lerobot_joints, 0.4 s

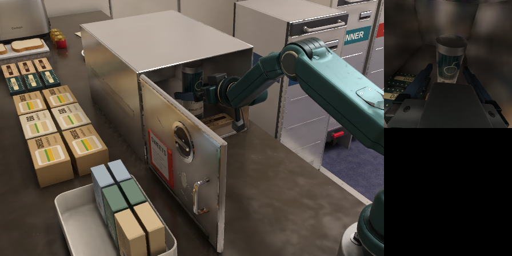R joints -7 62 75 1 -28 -1, 578 29 83, 93 11 -34, 12 -99 0, 78. Camera -224 453 514, 76 -40 -51, -47 -88 -2
{"j1.pos": -7.0, "j2.pos": 62.4, "j3.pos": 75.1, "j4.pos": 0.8, "j5.pos": -27.6, "j6.pos": -0.7, "grip.pos": 98}

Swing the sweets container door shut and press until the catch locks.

{"j1.pos": -7.0, "j2.pos": 50.1, "j3.pos": 104.0, "j4.pos": 0.5, "j5.pos": -44.2, "j6.pos": -0.4, "grip.pos": 98}
